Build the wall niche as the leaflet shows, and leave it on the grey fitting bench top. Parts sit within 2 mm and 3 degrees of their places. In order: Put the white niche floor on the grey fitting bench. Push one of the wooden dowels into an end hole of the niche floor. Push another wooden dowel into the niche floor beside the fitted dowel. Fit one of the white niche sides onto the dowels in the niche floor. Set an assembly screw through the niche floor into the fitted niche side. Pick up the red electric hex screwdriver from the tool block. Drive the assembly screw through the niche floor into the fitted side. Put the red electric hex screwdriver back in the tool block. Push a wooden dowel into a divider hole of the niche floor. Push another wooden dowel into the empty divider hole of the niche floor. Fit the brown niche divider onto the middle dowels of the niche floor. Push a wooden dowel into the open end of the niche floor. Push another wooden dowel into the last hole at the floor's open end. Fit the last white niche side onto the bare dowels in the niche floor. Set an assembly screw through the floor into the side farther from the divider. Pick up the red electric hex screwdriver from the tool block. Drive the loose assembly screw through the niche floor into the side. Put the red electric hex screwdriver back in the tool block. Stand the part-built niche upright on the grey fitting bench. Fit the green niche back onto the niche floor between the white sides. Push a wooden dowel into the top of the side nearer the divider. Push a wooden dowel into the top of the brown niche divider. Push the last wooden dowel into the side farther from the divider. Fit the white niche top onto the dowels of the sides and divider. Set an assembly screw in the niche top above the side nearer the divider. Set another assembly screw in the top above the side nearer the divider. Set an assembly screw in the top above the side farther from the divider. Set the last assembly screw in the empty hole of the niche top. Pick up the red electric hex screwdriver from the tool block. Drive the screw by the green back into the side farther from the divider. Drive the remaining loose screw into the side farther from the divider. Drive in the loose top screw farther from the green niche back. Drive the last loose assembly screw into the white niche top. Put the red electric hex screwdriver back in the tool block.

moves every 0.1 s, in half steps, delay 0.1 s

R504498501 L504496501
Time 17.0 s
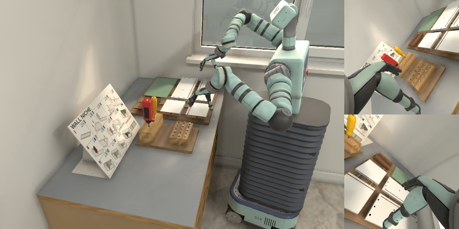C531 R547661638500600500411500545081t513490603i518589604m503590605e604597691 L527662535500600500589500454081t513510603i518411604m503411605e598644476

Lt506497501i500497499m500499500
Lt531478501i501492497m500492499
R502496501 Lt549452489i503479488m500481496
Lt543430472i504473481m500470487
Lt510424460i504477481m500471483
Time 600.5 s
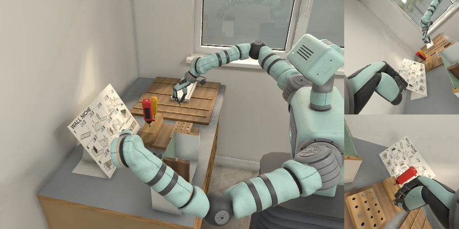C531 R503666554500600500401500487001t512532604i520546606m505545604e597610578 L460635423488591541524542412000t518463567i514460605m505463563e525650377

R514498398498494499500i499497499e468482479
R516498399t502502500
R516498401500496500500t502501500i499498499m500501500
R514496400500496500500
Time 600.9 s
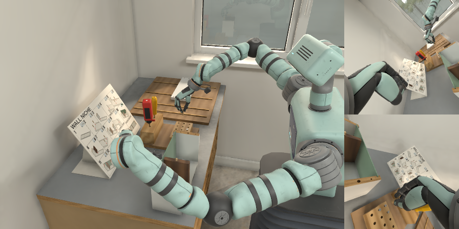C531 R506666531500600500401500485001t512532605i520545606m505546605e591606574 L460635423488591541524542412000t518463567i514460605m505463563e525650377

R514498400498496499500t501501499
R513504412498496499500i501500500
R512512431500496500500t499501499i500501500
R508520461
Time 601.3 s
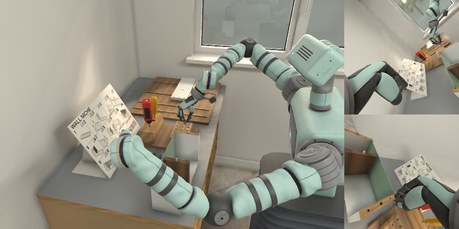C531 R509667510500600500402500482002t514531604i520544605m505547605e582604567 L460635422488591541524542413000t518463567i514460605m505463563e525650377

R505524489t499502500i499499500m500499500
R504514501t500504499i499498499m500497499
Ri500497499
R502498501i500498500m500498499
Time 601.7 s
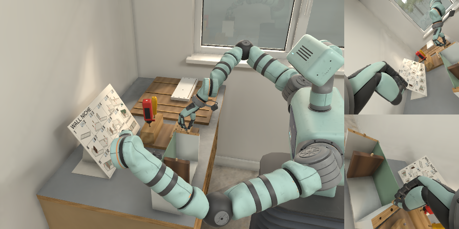C531 R510671505500600500402500481001t513532604i519544605m505547605e578605565 L460635422488591541524542413000t518463567i514460605m505463563e525650377

Rt499503499i500499500
Rt499502499
Rt499501500m500499500
Ri500501500
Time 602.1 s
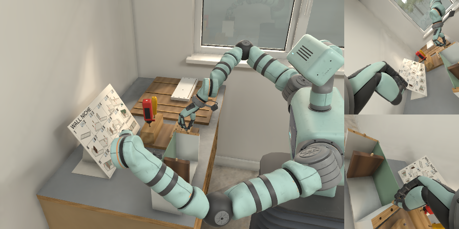C531 R509671505500600500402500481001t513532604i520543605m505547605e578605565 L460635422488591541524542413000t518463567i514460605m505463563e525650377

hold
hold
Rt500501499m500499499
hold
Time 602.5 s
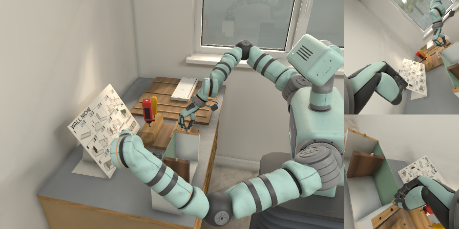C531 R509671505500600500402500481002t513532604i520544605m505547606e578606565 L460635422488591541524542413000t518463567i514460605m505463563e525650377

R503498503t499500500
Rt499501500
Rt500504499i500499500m500498499
Ri500498500
